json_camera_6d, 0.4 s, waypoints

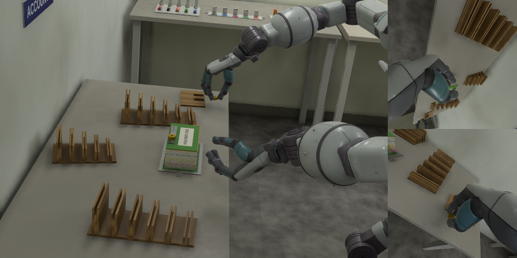R 83 -131 2324, -11 90 42, -99 -10 -6, 14, tips 21 40 153, 34 73 155, 9 75 154. L 61 55 1685, -76 -43 49, 27 -89 -37, 22, tips 21 -37 153, 30 -80 155, 6 -79 155. Base. Camera 907, 8 -90 -42
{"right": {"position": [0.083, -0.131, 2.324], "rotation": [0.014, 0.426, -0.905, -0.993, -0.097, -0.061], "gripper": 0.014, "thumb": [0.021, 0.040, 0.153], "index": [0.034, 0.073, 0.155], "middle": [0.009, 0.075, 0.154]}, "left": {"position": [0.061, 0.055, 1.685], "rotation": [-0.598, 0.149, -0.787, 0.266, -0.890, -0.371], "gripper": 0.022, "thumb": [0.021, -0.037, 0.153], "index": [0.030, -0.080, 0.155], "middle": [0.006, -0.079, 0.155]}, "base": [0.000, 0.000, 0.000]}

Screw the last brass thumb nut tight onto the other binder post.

{"right": {"position": [0.083, -0.176, 2.294], "rotation": [0.014, 0.426, -0.905, -0.993, -0.097, -0.061], "gripper": 0.000, "thumb": [0.022, 0.052, 0.149], "index": [0.033, 0.067, 0.153], "middle": [0.009, 0.069, 0.152]}, "left": {"position": [0.061, 0.055, 1.685], "rotation": [-0.598, 0.149, -0.787, 0.266, -0.890, -0.371], "gripper": 0.022, "thumb": [0.021, -0.037, 0.153], "index": [0.030, -0.080, 0.155], "middle": [0.006, -0.079, 0.155]}, "base": [0.000, 0.000, 0.000]}
